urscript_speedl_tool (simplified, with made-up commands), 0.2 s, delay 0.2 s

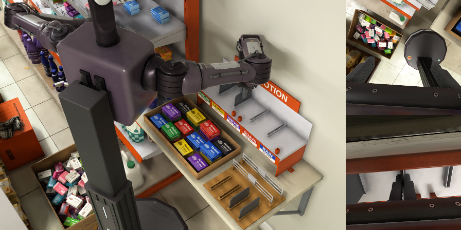R 259 1234 1310, 0 100 0, 57 0 -82, 3. L -387 1182 1375, 0 100 0, 86 0 -52, 110. Base. Camera 2240, -4 72 70, 100 5 0

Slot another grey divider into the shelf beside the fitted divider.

right: speedl(in_tool([0.000, 0.000, 0.000, 0.00, 0.00, 0.00]), a=5)
right: rq_move(194)
left: speedl(in_tool([0.000, 0.000, 0.000, 0.00, 0.00, 0.00]), a=5)
left: rq_move(0)
set_base([0.000, 0.000, 0.00])
